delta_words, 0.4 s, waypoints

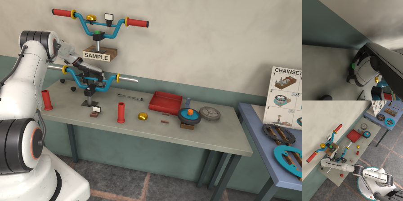R -284 576 1013, 24 91 -33, 81 0 58, 13, tips 24 43 154, 25 92 156, 9 62 105, -14 57 94, -31 55 85. Base. Camera 1377, 5 52 85, 99 -10 0

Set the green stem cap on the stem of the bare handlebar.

R down 3 near 1 tipaway 0 open 1t501500500i500499500m500500500r500499500l501500499 B500500500
